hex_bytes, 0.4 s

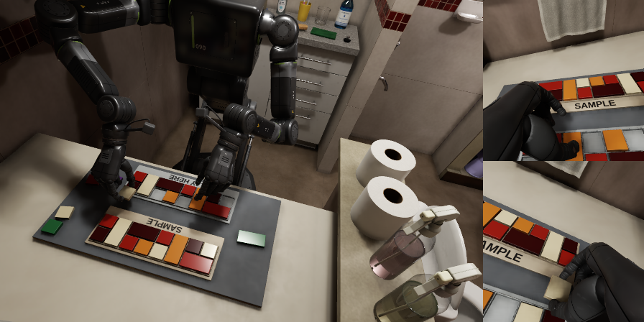R -248 650 474, 21 98 -3, -36 4 -93, 19, tips 15 22 125, 15 69 126, 6 44 68, -10 41 60, -21 40 54. L -49 619 476, -46 88 -9, -5 8 100, 26, tips 15 -18 125, 15 -76 126, 7 -44 74, -10 -40 66, -21 -39 60. Base. Camera 1515, 8 72 69, 99 -11 0

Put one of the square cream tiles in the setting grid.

BA965E8E28A27F0764F3E8008008008008008008008008008008008008008008004EA4EB5C98F583753DB9D800800800800800800800800800800800800800800800800800800
